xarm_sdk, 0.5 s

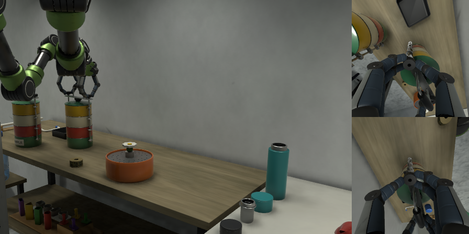R 568 277 1065, -1 0 -100, -99 13 1, 17, tips 0 -20 144, 12 16 147, -12 13 146. L 567 424 1065, -1 0 -100, 85 -52 -1, 17, tips 0 18 145, 12 -16 146, -12 -18 146. Base. Camera -538 -1051 1322, 79 58 -21, 60 -80 2
right.set_servo_cartesian([567.7, 277.5, 1064.8, 179.3, 0.1, -97.4])
right.set_gripper_position(117)
right.move_thumb(0.0, -19.7, 144.3)
right.move_index(11.5, 16.5, 146.7)
right.move_middle(-11.5, 13.0, 145.7)
left.set_servo_cartesian([567.1, 424.1, 1064.8, -179.6, 0.0, 58.5])
left.set_gripper_position(118)
left.move_thumb(0.0, 17.8, 144.8)
left.move_index(11.5, -15.7, 145.8)
left.move_middle(-11.5, -17.8, 146.3)
base.move(0.0, 0.0, 0.0)

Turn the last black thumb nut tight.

right.set_servo_cartesian([568.5, 277.5, 1065.0, 179.9, -0.2, -101.1])
right.set_gripper_position(156)
right.move_thumb(0.0, -22.2, 144.6)
right.move_index(11.5, 20.2, 147.0)
right.move_middle(-11.5, 16.6, 146.0)
left.set_servo_cartesian([567.7, 424.5, 1065.9, -180.1, 0.1, 54.8])
left.set_gripper_position(158)
left.move_thumb(0.0, 20.3, 145.0)
left.move_index(11.5, -18.8, 146.0)
left.move_middle(-11.5, -21.4, 146.4)
base.move(0.0, -0.1, 0.0)
